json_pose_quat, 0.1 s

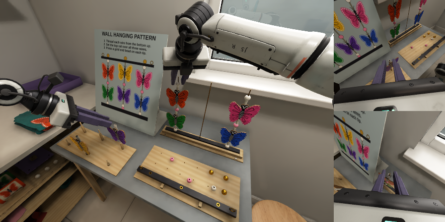R 648 112 1023, 58 22 -78, 36 -93 0, 28. L 465 344 912, 54 -45 -71, -64 -77 0, 23. Base. Camera 154 23 1253, 77 21 -60, 26 -96 0
{"right": {"position": [0.648, 0.112, 1.023], "rotation": [0.061, -0.929, -0.172, -0.323], "gripper": 0.028}, "left": {"position": [0.465, 0.344, 0.912], "rotation": [0.130, 0.869, -0.316, 0.357], "gripper": 0.023}, "base": [0.000, 0.000, 0.000]}

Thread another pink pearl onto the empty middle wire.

{"right": {"position": [0.645, 0.112, 1.026]}}
